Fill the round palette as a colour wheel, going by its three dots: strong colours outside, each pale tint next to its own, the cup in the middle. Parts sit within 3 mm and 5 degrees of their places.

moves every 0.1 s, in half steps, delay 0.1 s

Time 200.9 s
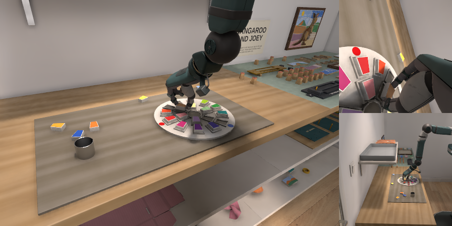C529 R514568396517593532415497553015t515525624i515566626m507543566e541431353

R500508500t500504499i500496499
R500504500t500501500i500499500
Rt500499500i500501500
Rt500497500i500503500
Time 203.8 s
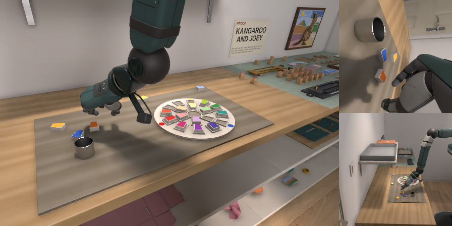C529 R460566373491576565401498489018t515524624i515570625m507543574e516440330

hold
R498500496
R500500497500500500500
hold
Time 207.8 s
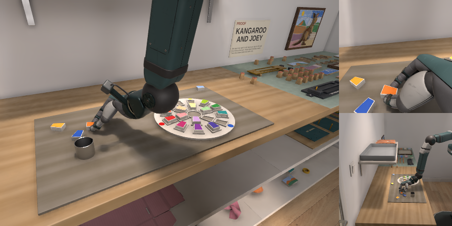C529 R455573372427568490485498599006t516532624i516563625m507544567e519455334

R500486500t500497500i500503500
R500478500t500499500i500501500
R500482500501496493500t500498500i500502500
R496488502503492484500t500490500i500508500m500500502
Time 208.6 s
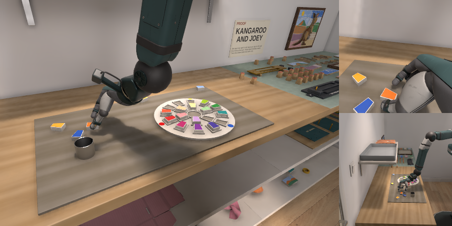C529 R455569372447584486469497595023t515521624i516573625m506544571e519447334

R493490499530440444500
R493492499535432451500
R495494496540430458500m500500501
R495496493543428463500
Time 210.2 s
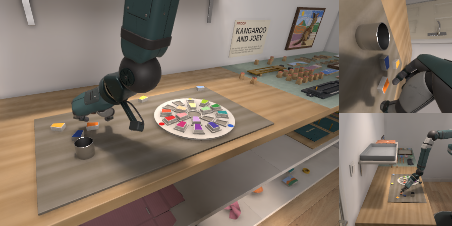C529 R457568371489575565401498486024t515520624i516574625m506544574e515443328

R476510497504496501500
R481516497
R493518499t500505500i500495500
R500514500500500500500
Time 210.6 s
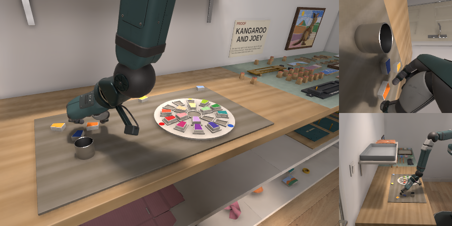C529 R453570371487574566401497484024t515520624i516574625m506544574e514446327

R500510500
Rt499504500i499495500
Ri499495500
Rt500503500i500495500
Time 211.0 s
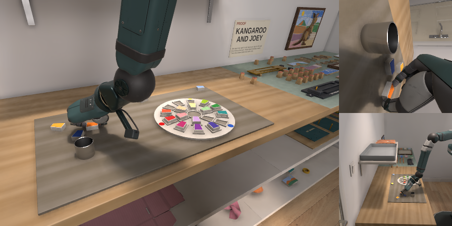C529 R453572371487574566401497484016t515525624i515569626m506544574e514449327

R500500500497502500500t500501500i500497499
R499498502480512499500t501505499i501495498m500500497
R498496506463526497500
R496494510448540499500t501507499i501494499m500500497
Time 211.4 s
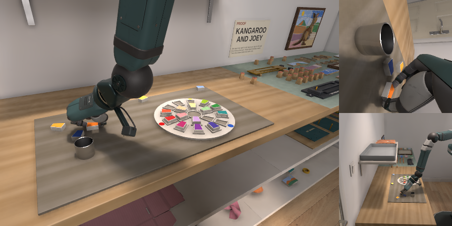C529 R453572371491580560401497490015t515525624i515567625m506544573e514448328

R496496510441554504500m500500497
R498496509441560510500m500500497
R501498508447562512500m500500497
R502500507458554514500
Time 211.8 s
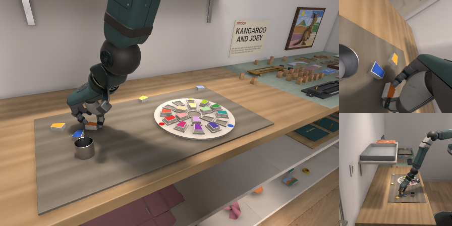C529 R453572371503597524405496529014t515526624i515567625m506544569e515444330

R500498506470542513500t501505499m500500498
R502486501483524507500
R503470503
R513462509
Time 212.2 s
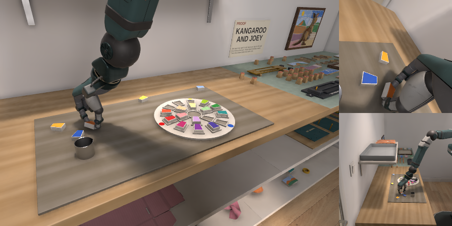C529 R453570371500600504415498553014t515526624i515567625m506544567e517443331

R530464518502500494500
R555470534502498489500
R581478550503498484500
R601484561503498481500
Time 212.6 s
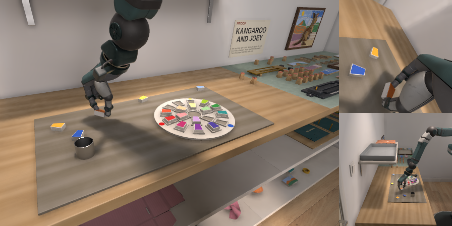C529 R461563376505600506415501553014t515526625i516567625m506544567e519435333

R611488567503498479500
R614492570503498479500
R614498570501498480500
R610504566500500482500
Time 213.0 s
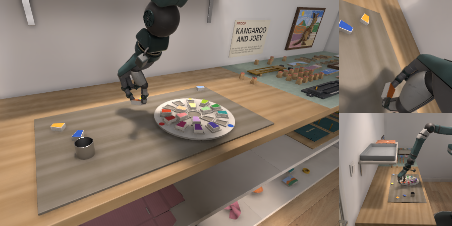C529 R484561390519598508415512552014t515526625i516567625m506544567e528429342

R598508558498500485500
R573518545499500489500
R546524529500500494500
R524518515500500497500
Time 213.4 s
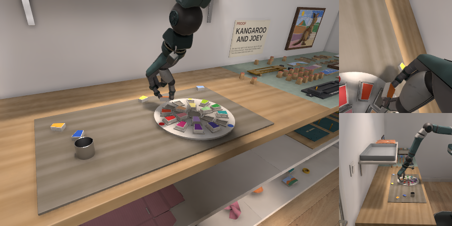C529 R502564400529595508417521552014t515526625i516567625m506544567e537429350

hold
hold
R500500500500500500500
R500502500
R500506503
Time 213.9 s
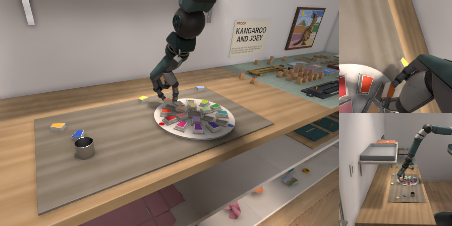C529 R504565402530595508417522552014t515526625i516567625m506544567e539431351

R502512504500502500500
R502514504
R502514501
R500510500
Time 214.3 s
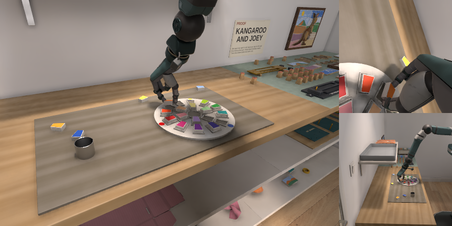C529 R504567402530595507418522552014t515526625i516567625m506544567e539433352

R500508500
R500504500
R498502499t500504499i500496499
Rt500502500i500499500
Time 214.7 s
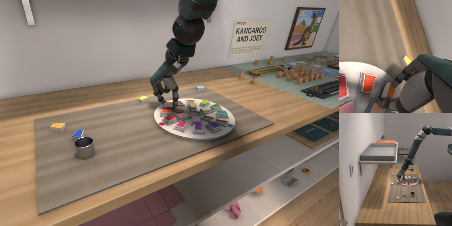C529 R504569402530595507418522553014t515526625i516567625m506544567e538435352

Rt500499500i500501500
Rt500497500i500504500
Rt500497500i500504500
hold
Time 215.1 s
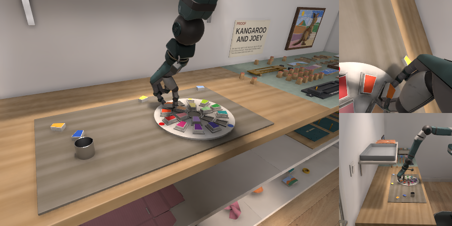C529 R504569402530595507418522552017t515524625i515568626m506544567e538435352

Ri500502500m500500502
Rm500500504
Rm500500506
Rm500500505
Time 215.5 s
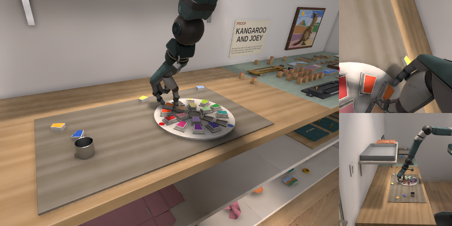C529 R504569402529595507418522552021t515522625i515571626m506544568e538435352

Rm500500502
Rm500500502
hold
R500498500
R500488500
R498476499t500502500i500498500
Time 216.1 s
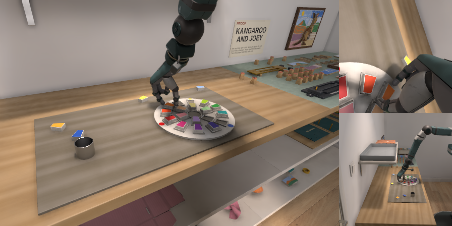C529 R504569402529595507418522552021t515522625i515572626m506543574e538435352

R491472495499504502500
R479472490496508505500
R457478479492516509500
R434484469490524515500
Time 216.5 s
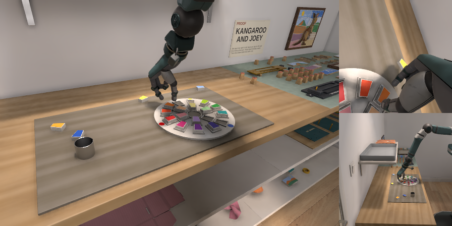C529 R502564401528596505419521554018t515523625i516570626m506543574e538430350

R412490458487534524500
R396494449485542529500
R387496444484544534500
R387500441486544538500
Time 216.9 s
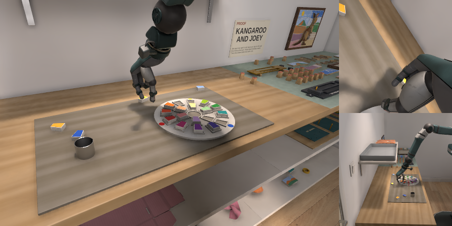C529 R484561393513599492431515570018t515524625i516570626m506543574e531430345

R385504440486546544500
R387508438484544549500
R389512438486542556500
R395516441486538562500
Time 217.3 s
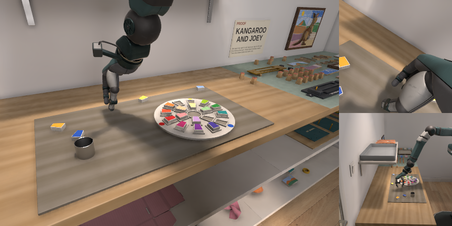C529 R460562380478596482453506588018t515524625i516570626m506543574e522435337

R411520447489530562500
R426522457490522557500
R450526470493514544500
R469526481496508529500
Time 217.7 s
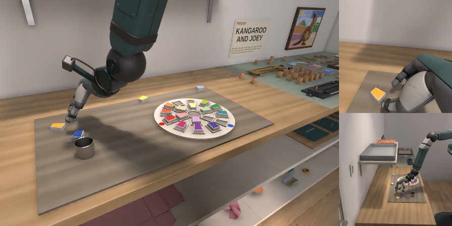C529 R439565370438576483472499596018t515524625i516570626m506543574e515449330

R487518491498504514500
hold
R502500501502500501500
hold
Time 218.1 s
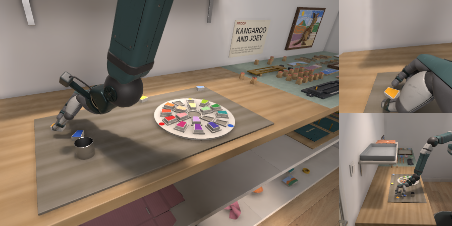C529 R434568367427567483476498597018t515524625i516570626m506543574e515457327

hold
R489504509
R481510515
R487516512
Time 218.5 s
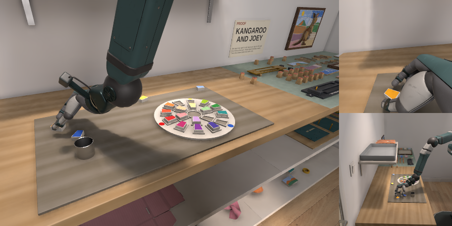C529 R433569368427567484476497597018t515524625i516570626m506543574e515458327

R496518505t500506500i500495500
R502514501
R500508500i500494500
Rt500505500i500494500
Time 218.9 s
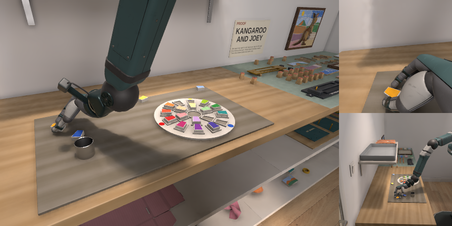C529 R432572369427567484476497597011t515528625i516566626m506543574e516463327

R500502500t500505500i500494500
Rt500505500i500496500
Rt500504499i500496499
Rt500505498i501494498m500500497
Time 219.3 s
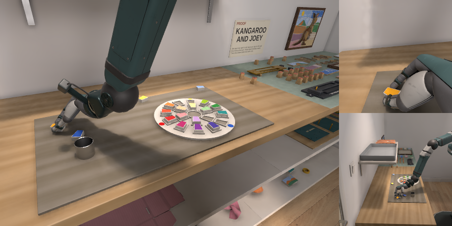C529 R432572369427567484476497597007t515531625i515563626m506543574e516464327

hold
Rt500508498i501491498m500500497
Ri501492498m500500497
hold
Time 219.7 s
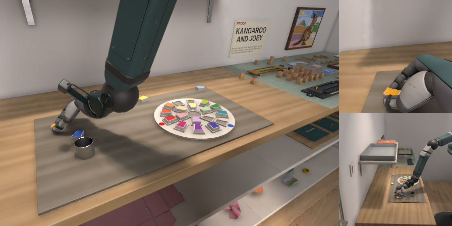C529 R432572369427567484476497597007t515531625i515562626m506544571e516464327

Rm500500497
R503500503
R512500508500502500500m500500497
R524500513500504500500
R535498520500506500500
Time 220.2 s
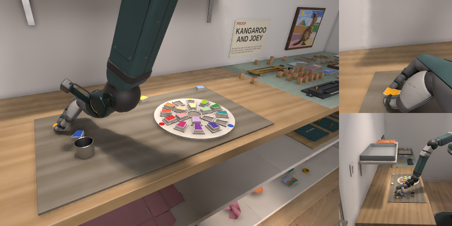C529 R433572370427567485477497597007t515531625i516562626m507544567e516464328

R544500525500508500500
R541500525500508500500
R531502519
R515500510502498489500
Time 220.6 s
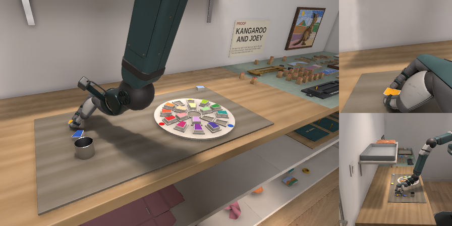C529 R441572375427567488482497598007t515531625i516562626m507544566e518461331

R502498504507488474500
R493496502514472454500
R490494502521456439500
R489494501528444437500
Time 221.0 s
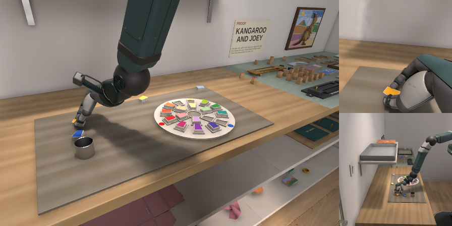C529 R442572376446583485468496595007t516531625i516562626m507544566e518456332

R489496498531436443500
R490498496536432449500
R492500493540430458500
R494502492543428466500
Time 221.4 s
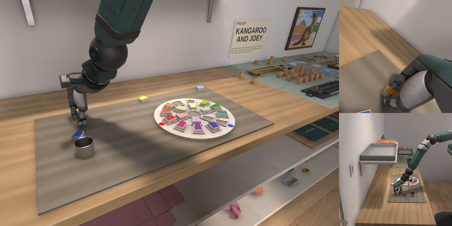C529 R442572376489599493428497569006t515531625i516561626m507544566e517453331

R495502490548428473500
R498504490554428478500
R501504490557430483500
R502506489563436491500
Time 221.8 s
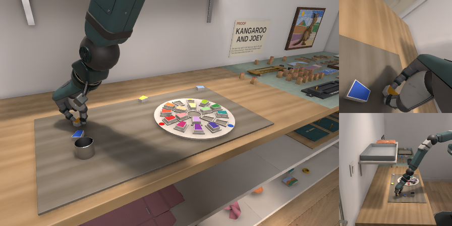C529 R442573375503596528403497522006t515531625i516561626m507544566e515453329

R505508488564444497500
R507508492552460501500
R504506495536476502500t501506499i501495499
R503502497519488503500t500502500i500498500
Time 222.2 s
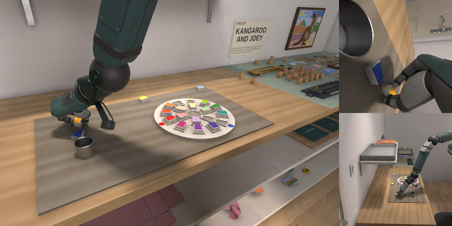C529 R442573375489577562401497486006t515532625i516561626m507544566e514454326

R501498498t500499500i500501500
R500488500t500496500i500503500
R499478502t500500499i500499500
R499480502493504499500t500499500i500501500
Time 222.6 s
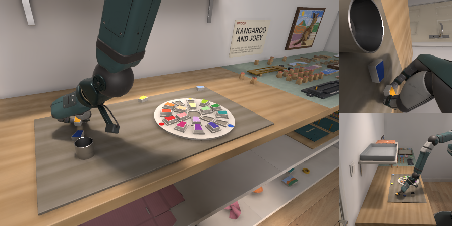C529 R442571374486574566402497482009t515529625i516564626m507544566e513454326

R500490503484510497500t500491500i499509500m500500502
R499494504470520498500t500489500i499511499m500498504
R499492504459530499500m500498504
R499492507449544501500m500499504
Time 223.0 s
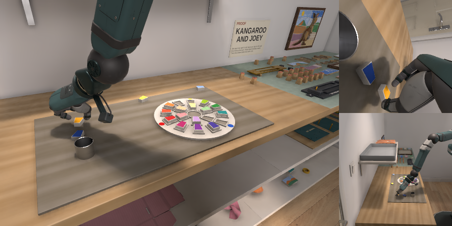C529 R442569375493583555400497493020t515522625i515572626m507543569e514450327

R501492508442556505500t500499500m500501504
R503492508441566513500m500502504
R505494507445570518500
R506496505448572524500
